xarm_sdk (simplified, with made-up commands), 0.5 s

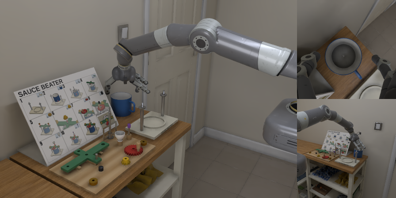R 906 -18 131, 36 -34 -87, -67 -75 2, 129, tips 0 -78 176, 30 125 157, 0 75 178, -30 125 157. Camera -42 1059 669, 54 -75 -38, -80 -60 3
arm.set_servo_cartesian([906.3, -18.0, 130.6, 178.8, -29.7, -41.1])
arm.set_gripper_position(722)
arm.move_thumb(0.0, -77.5, 175.8)
arm.move_index(30.3, 124.8, 156.7)
arm.move_middle(0.0, 75.0, 178.0)
arm.move_ring(-30.3, 124.8, 156.7)

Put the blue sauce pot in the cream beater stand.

arm.set_servo_cartesian([908.2, -19.5, 120.4, 179.2, -30.1, -41.3])
arm.set_gripper_position(723)
arm.move_thumb(0.0, -78.1, 175.9)
arm.move_index(30.3, 125.1, 156.3)
arm.move_middle(0.0, 75.1, 178.1)
arm.move_ring(-30.3, 125.1, 156.3)
